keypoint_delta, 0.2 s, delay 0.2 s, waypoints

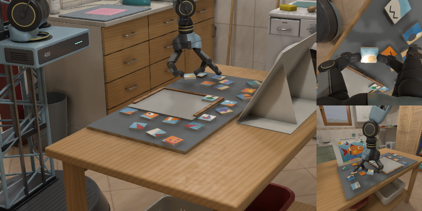R 108 609 1995, 6 100 0, 99 -6 11, 39, tips 0 -33 158, 30 114 166, 0 30 160, -30 115 165. Camera 667, -1 35 94, 100 3 0

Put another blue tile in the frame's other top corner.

R473500464523499486465501538t500500500i500504496m500498499r500500500
